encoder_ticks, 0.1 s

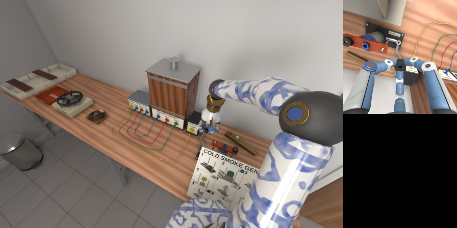R joints 36 27 47 103 -23 58 -32, 514 5 1047, 4 1 -100, 63 77 3, 20, tips 0 -16 145, 15 10 146, -17 10 146. Torso joints 579. Base. Camera 23 156 1609, 73 4 -69, 6 -100 0
2457,2352,2579,3215,1791,2705,1689,20,0,-16,145,15,10,146,-17,10,146,579,0,0,2048

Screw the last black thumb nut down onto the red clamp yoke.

2510,2355,2628,3208,1775,2735,1474,20,0,11,128,-19,-11,117,19,-10,116,579,0,0,2048
